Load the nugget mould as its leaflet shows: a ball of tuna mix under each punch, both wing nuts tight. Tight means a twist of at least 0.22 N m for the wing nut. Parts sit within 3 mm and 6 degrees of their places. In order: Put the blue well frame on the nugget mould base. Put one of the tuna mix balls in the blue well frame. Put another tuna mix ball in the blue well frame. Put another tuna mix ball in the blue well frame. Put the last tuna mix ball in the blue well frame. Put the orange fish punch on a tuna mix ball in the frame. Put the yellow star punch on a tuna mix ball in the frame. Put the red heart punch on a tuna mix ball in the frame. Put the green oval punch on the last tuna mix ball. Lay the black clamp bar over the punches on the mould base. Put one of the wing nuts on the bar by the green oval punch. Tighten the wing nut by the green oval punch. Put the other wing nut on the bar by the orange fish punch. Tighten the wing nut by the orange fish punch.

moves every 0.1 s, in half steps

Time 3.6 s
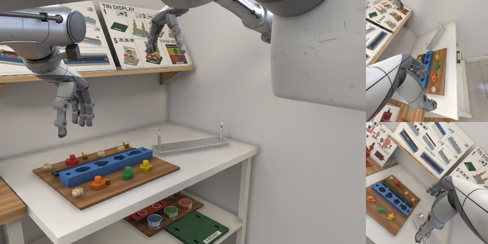C515 R481499480500600500416500554104t509490633i525612635m507613635r489613631e579480508 L440541403500600501480501402070t512492634i525406636m506405636r489405631e437491292

R455482446500488500500 L506528440498528499500
R483492476 L504512471
hold
R506498505 L506498502
hold
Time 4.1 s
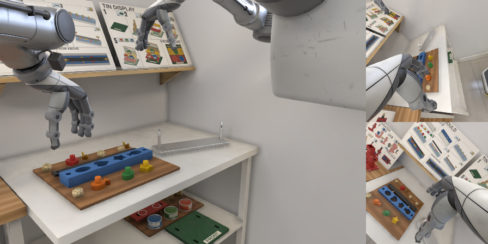C515 R477497475501600500414500551104t509490633i525612635m507613635r489613631e571478505 L440544397500600500471500404071t511493634i525406636m506405636r489405631e439485287

hold
hold
R505496496 L504498495
hold
L506496499
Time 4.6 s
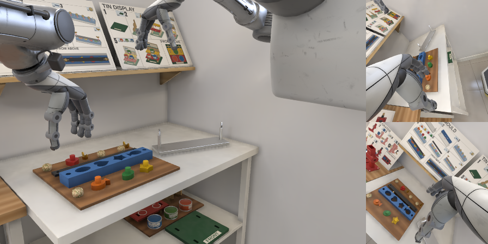C515 R477497475500600500414500551104t509490633i525612635m507613635r489613631e571478505 L440544396501600500472500404071t511493634i525406636m506405636r489405631e439484286

hold
hold
hold
R502502497499498502500
R502508497
R504518495496496502500
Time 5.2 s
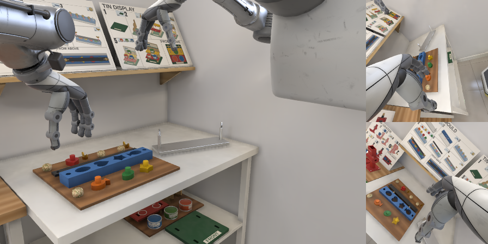C515 R477498475500600500414500551104t509490633i525612635m507613635r489613631e571479505 L441544396501600500472500404071t511493634i525406636m506405636r489405631e439484286

R505528494495492504500e506538495
R506538492495490504500e510554493
R505550489492490504500e514568488
R506558485491488506500e519580484 L503498500
R510564483490486507500e525590479
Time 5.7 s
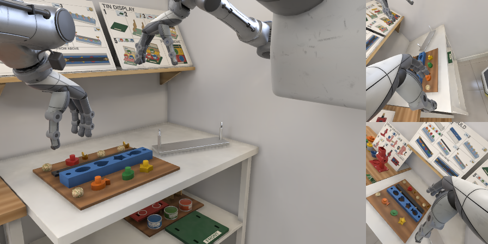C515 R477509472497600493410500543104t509490633i525612635m507613635r489613631e575493503 L441544397500600500472500404071t511493634i525406636m506405636r489405631e439484286

R513570482489486509500e534598473
R515574479488486513500e543604464
R519578477488488513500e547610455
R524580478489490515500e552612444
R528578478490492517500e559612434
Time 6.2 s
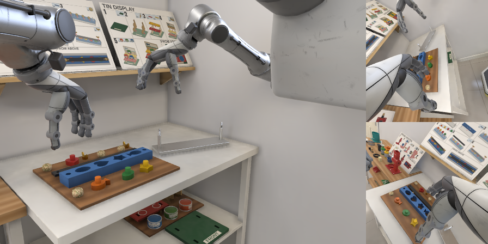C515 R480529466488598482405494532104t509490633i525612635m507613635r489613631e586521493 L441544397500600500472500404071t511493634i525406636m506405636r489405631e439484286

R532578479492494519500e568610423
R540578479493496520500e574606410
R546578484496500519500e578598401
R552576486497502518500e581590391
R558572488500506517500e582578382
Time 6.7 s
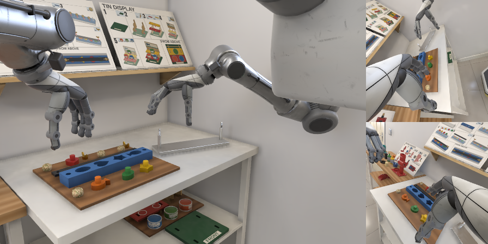C515 R490549461472593477407480530104t509490633i525612635m507613635r489613631e607548469 L441544397501600500472500404071t511493634i525406636m506405636r489405631e439484286

R564570489504510515500e584566376
R570568491506512512500e582552372
R576564493507512510500e579538370
R581562494511514508500e576526367
R585558495513516502500e572514369
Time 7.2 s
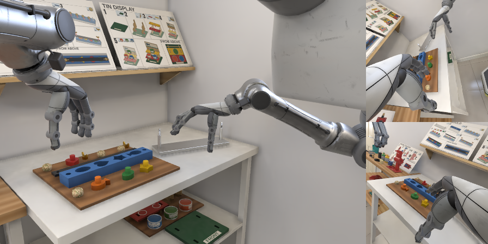C515 R508567460460590486413467538104t509490633i525612635m507613635r489613631e629560435 L441544396501600500472500404071t511493634i525406636m506405636r489405631e439484286

R586552493514516501500e564502373
R589548493514516498500e559492380
R587544491515516493500e552486387
R585538492515514493500e543480395
R577532492513512492500e536476405
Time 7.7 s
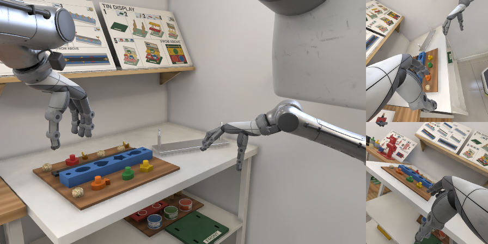C515 R531579458461592503418464545104t509490633i525612635m507613635r489613631e645558403 L441544396501600500472500404071t511493634i525406636m506405636r489405631e439485287

R573526491513510489500e530474418
R566520491513508489500e524476429
R557516492511508491500e519478440
R546514494507506493500e515480452
R536510494505504494500
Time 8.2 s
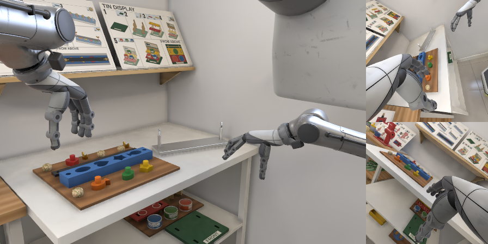C515 R547584457469594515419465548104t509490633i525612635m507613635r489613631e652551386 L441544396500600500472500404071t511493634i525406636m506405636r489405631e439485287

R523506495504502495500
R511502498
hold
hold
R503498500
hold
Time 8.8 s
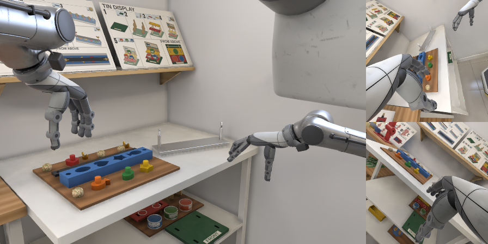C515 R550585457471594517419466548104t509490633i525612635m507613635r489613631e653550383 L441544397500600500472500404071t511493634i525406636m506405636r489405631e439485287

hold
hold
R503500502
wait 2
R503500500
hold
E502501
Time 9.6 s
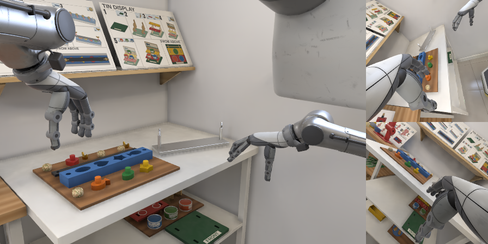C515 R550585457471594517419466548104t509490633i525612635m507613635r489613631e653550384 L441544397500600500472500404071t511493634i525406636m506405636r489405631e439485287

E519512
E548532
E579552
E596563
E590559
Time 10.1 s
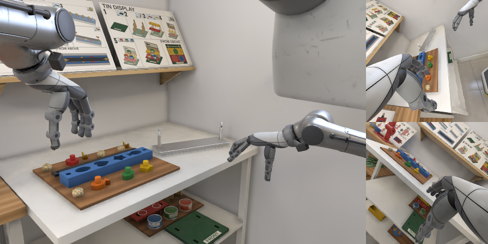C515 R550585457471594517419466548104t509490633i525612635m507613635r489613631e653550384 L441544397500600500472500404071t511493634i525406636m506405636r489405631e439485287

E564541
hold
hold
hold
hold
hold
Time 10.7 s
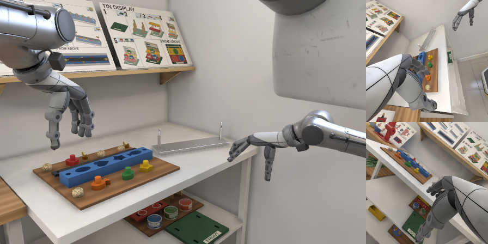C515 R550585457471594517419466548104t509490633i525612635m507613635r489613631e653550384 L441544397500600500472500404071t511493634i525406636m506405636r489405631e439485287

hold
hold
B505500493
B514499479
B526497463
B536495449
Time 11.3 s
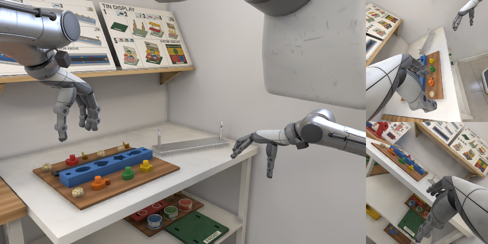C515 R553585464472594520423466554104t509490633i525612635m507613635r489613631e651550384 L440543412500600501464501407071t511493634i525406636m506405636r489405631e432485299

B543494438
B547493431
B548492430
B546493433
B540494442
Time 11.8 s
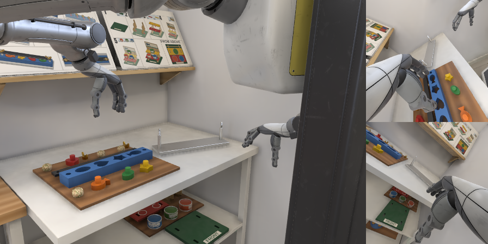C515 R567586489478594525438467571104t509490633i525612635m507613635r489613631e643550387 L445544467500600499443500418071t511493634i525406636m506405636r489405631e410485357

B532496454
B521498469
B509499486
hold
hold
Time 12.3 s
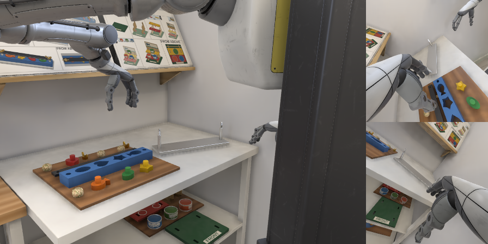C515 R573585495480594527443466575104t509490633i525612635m507613635r489613631e640549388 L449543481500600500437500423071t511493634i525406636m506405636r489405631e405484381

hold
hold
hold
hold
hold
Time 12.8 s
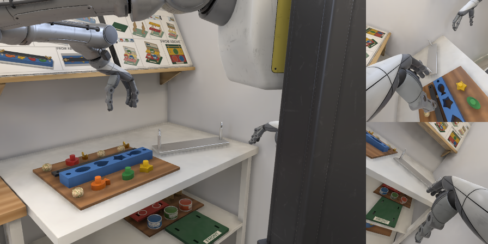C515 R573586496480594527443467575104t509490633i525612635m507613635r489613631e640550388 L449544482500600500437500422071t511493634i525406636m506405636r489405631e405485381

hold
hold
hold
L505504494500516500500
L509508487500530500500
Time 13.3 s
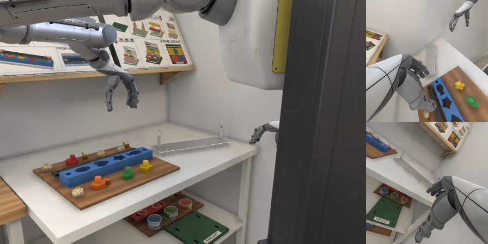C515 R573585495480594527443467575104t509490633i525612635m507613635r489613631e640550388 L449544481500600500431500427071t511493634i525406636m506405636r489405631e405484381

L510512482500538500500
L509516481500538500500
L509518481500538500500
L509520481500538500500
L509518484500538500500
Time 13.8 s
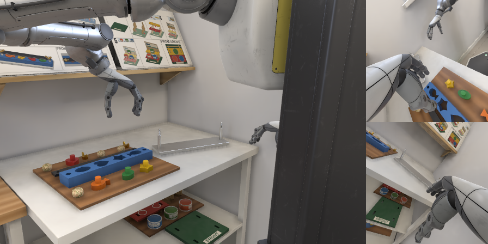C515 R573585495480594527443466575104t509490633i525612635m507613635r489613631e640550388 L451549476500600500410501456071t511493634i525406636m506405636r489405631e404486385

L510518482499538502500
L510520482499538502500
L510520482500538500500
L507518482500538500500
L509518481499538502500
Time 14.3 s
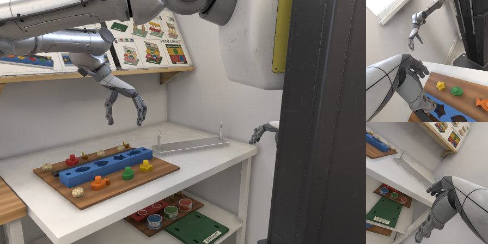C515 R573585495480594527443466575104t509490633i525612635m507613635r489613631e640550388 L453555472500600501401500489071t511493634i525406636m506405636r489405631e405491390

L509520484499538502500
L509520484500538500500
L507520485500538500500
L506520484499538502500
L505522485499538502500
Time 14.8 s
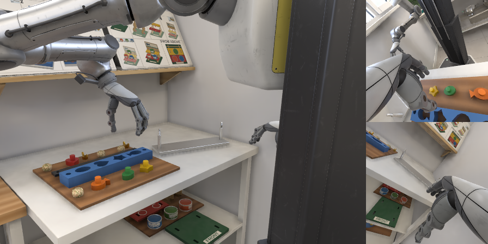C515 R573585495480594527443466575104t509490633i525612635m507613635r489613631e640550388 L454561468500600500403500525071t511493634i525406636m506405636r489405631e406496396

L503522487499538502500
L502524489500538500500
L499526492500538500500
L493530496499538502500
L483534504499538502500
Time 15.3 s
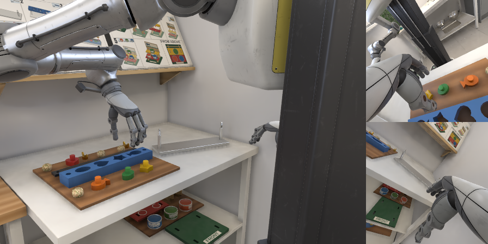C515 R573585495480594527443466575104t509490633i525612635m507613635r489613631e640550388 L452569466500600500418500557071t511493634i525406636m506405636r489405631e408502403

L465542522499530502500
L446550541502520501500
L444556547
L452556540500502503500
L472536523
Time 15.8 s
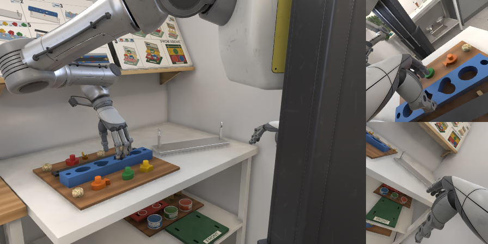C515 R573585495480594527443467575104t509490633i525612635m507613635r489613631e640550388 L440583476501600499426501567071t511493634i525406636m506405636r489405631e412509414

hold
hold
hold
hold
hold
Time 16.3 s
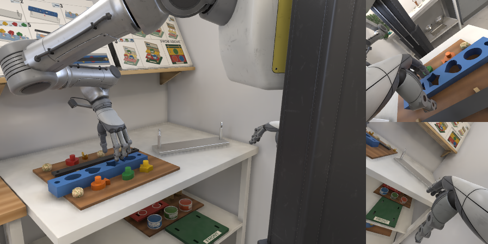C515 R573585495480594527443466575104t509490633i525612635m507613635r489613631e640550388 L439583476500600500426500567071t511493634i525406636m506405636r489405631e412510415

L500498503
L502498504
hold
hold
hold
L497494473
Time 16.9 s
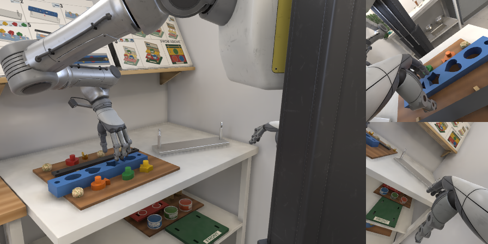C515 R573585495480594527443466575104t509490633i525612635m507613635r489613631e640550388 L439583477500600500425500567071t511493634i525406636m506405636r489405631e413510415

L491492447
L488498434500498500500
L489504440
L495506464
hold
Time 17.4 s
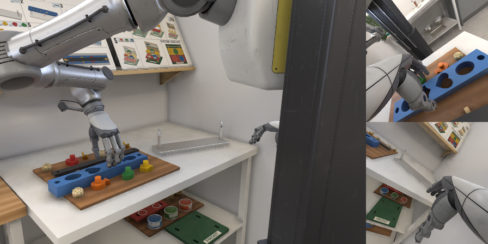C515 R573585495480594527443466575104t509490633i525612635m507613635r489613631e640550388 L436584464500600500425500566071t511493634i525406636m506405636r489405631e410506403

L503498500
hold
hold
hold
L502498494
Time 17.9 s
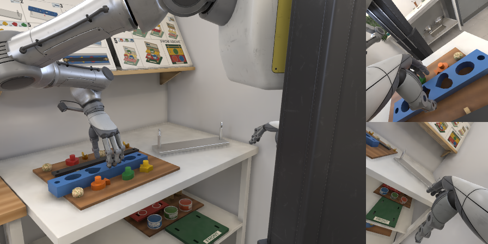C515 R573585495480594527443466575104t509490633i525612635m507613635r489613631e640550388 L436584464500600500425500566071t511493634i525406636m506405636r489405631e410506403

hold
hold
hold
L501512496
L500528494
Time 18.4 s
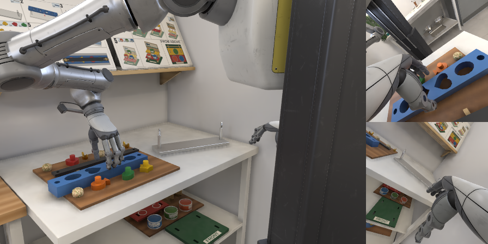C515 R573585495480594527443466575104t509490633i525612635m507613635r489613631e640550388 L436586463500600500425500566071t511493634i525406636m506405636r489405631e410506403

L501532496
L503526500
L503514500
hold
hold
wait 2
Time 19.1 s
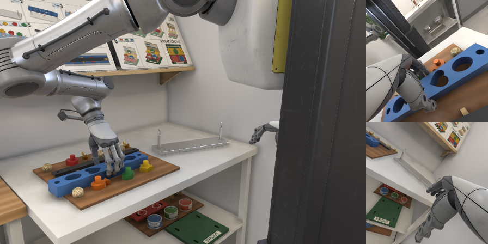C515 R573585495480594527443466575104t509490633i525612635m507613635r489613631e640550388 L436591463500600500425500566071t511493634i525406636m506405636r489405631e411509404

hold
L502498501
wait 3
Lt500497500i500502500m500504500r500504500
Lt501496500i500504500m500505500r500505500
Lt501496500m500505500r500505500
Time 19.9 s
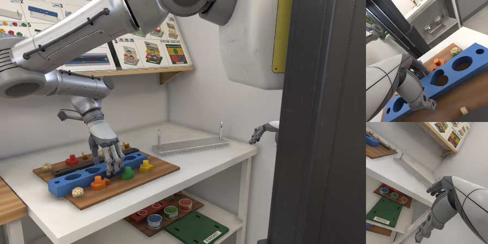C515 R573585495480594527443466575104t509490633i525612635m507613635r489613631e640550388 L436591463500600500425500566067t512491634i525407636m506409636r489408631e411509404

Lt501496500i500504500m500505500r500505500
Lt501496500i500504500m500505500r500505500
Lt501496500i500504500m500506500r500505500
Lt501496500i500505500m500506500r500505500
Lt500501500i500505500m500500499r500501500
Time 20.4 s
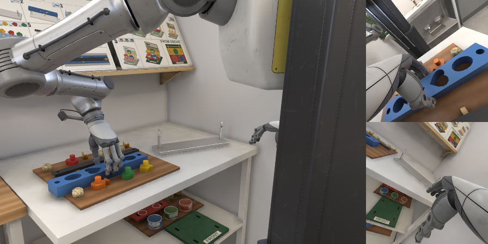C515 R573585495480594527443466575104t509490633i525612635m507613635r489613631e640550388 L436591463500600500425500566056t513486634i525414636m506415636r489415631e411509404

Li500505500r500499500
Lt500492499i499504499m500504499r500501500
Lt502473496i499513498m500510499r500503500
Lt504457489i498522495m500514497r500506499
L506474502500496500500t505453485i498526494m500515496r500507499
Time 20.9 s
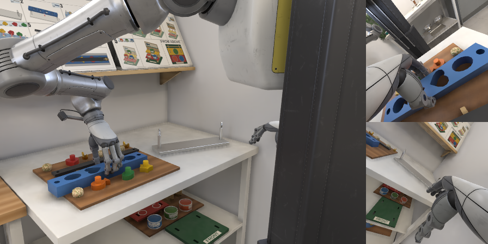C515 R573585495480594527443466575104t509490633i525612635m507613635r489613631e640550388 L436591463500600500425500566052t513485634i525416635m507416635r489415631e411509404

L512430508500490500500t505452484i498527493m500517495
L521408518500480500500t505453484r500507499
L530420529500470500500t505453484
L537444537500464500500t505453484
L538462538500462497500t505453484
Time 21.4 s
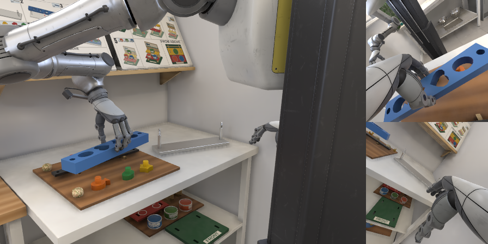C515 R573585495480594527443466575104t509490633i525612635m507613635r489613631e640550388 L442573470499600500411499546051t513484634i525417635m507416635r489416631e408503403

L538474538500460497500t505453484
L538482538501460498500t505453484
L538486538502462501500t505453484
L540488537500462500500t505453484
L538490538501460498500t505453484
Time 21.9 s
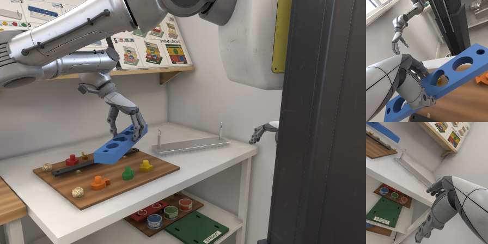C515 R573585495480594527443466575104t509490633i525612635m507613635r489613631e640550388 L452569481500600499401500512051t513484634i525417635m507416635r489416631e409505405

L538492538501460498500t505453484
L538492538503462500500t505453484
L538490538502462501500t505453484
L538492538500460500500t505453484m499517495
L541492538501460498500t505453484
